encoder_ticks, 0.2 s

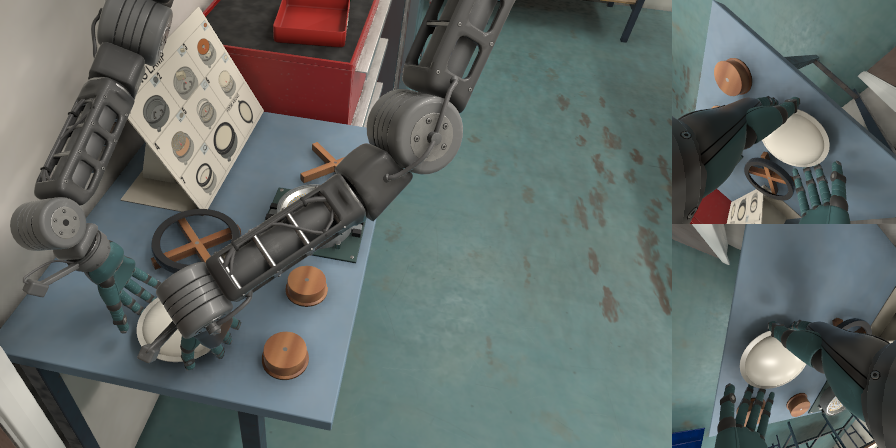R joints 32 5 -36 44 50 -86 109, 474 -42 88, -24 83 -50, -31 -55 -77, 40, tips 68 88 87, 33 138 103, 6 148 108, -22 140 103. L joints 32 3 -41 45 54 -81 119, 473 -6 86, -14 -86 -50, 38 -51 77, 39, tips 69 -88 86, 33 -138 103, 6 -145 111, -22 -139 103. Torso joints 622. Base. Camera 818 459 825, -63 -35 -69, -52 85 5
2417,2100,1637,2551,2614,1071,3285,40,68,88,87,33,138,103,6,148,108,-22,140,103,2418,2078,1578,2558,2659,1131,3401,39,69,-88,86,33,-138,103,6,-145,111,-22,-139,103,622,0,0,2048

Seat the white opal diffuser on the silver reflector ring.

2420,2089,1634,2538,2609,1079,3287,40,69,87,87,32,138,103,6,148,108,-22,139,103,2424,2065,1575,2540,2655,1139,3401,39,69,-87,86,33,-139,102,6,-150,106,-22,-140,104,622,0,0,2048
